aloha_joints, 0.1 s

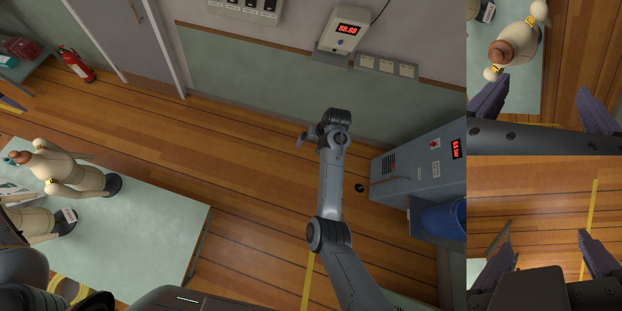R joints 30 1 1 71 0 -101 -1, 596 -259 425, 0 0 -100, 0 -100 0, 94. L joints 64 59 36 18 -68 -104 -103, 390 800 631, 0 0 -100, 97 -26 0, 94. Torso joints 780. Base. Camera 215 11 1137, 36 7 -93, 19 -98 0
[1.117, 1.033, 0.630, 0.323, -1.179, -1.818, -1.798, 1.00, 0.520, 0.012, 0.019, 1.246, 0.000, -1.766, -0.022, 1.00, 0.780, 0.000, 0.000, 0.000]

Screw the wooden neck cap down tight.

[1.173, 0.995, 0.579, 0.338, -1.090, -1.836, -1.841, 1.00, 0.520, 0.011, 0.020, 1.246, 0.000, -1.766, -0.023, 1.00, 0.780, 0.000, 0.000, 0.000]
